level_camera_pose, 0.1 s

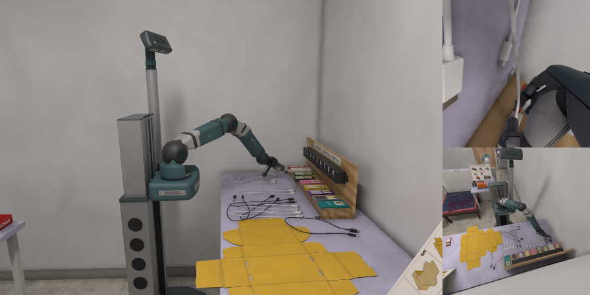R 397 538 1828, 87 50 2, -3 0 100, 9, tips 18 30 106, 18 64 108, 7 44 72. Base. Camera 580, -1 20 98, 100 3 0
R599634707587550502497500600009t500500500i500500500m500500500 B500500500

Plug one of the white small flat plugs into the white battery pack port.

R599634707587549502497500600007t500503500i500497500m500500502
